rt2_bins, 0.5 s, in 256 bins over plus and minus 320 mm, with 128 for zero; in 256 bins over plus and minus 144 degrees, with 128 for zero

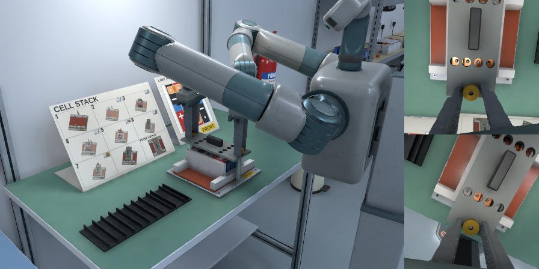R 340 70 982, 0 0 -100, 16 -99 0, 36. L 554 38 982, 0 0 -100, -5 100 0, 36. Base. Camera -142 1063 1510, 49 -77 -40, -84 -54 1

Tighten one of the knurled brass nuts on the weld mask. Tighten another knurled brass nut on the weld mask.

0 128 128 128 128 128 161 255 128 128 128 128 128 161 255 128 128 128
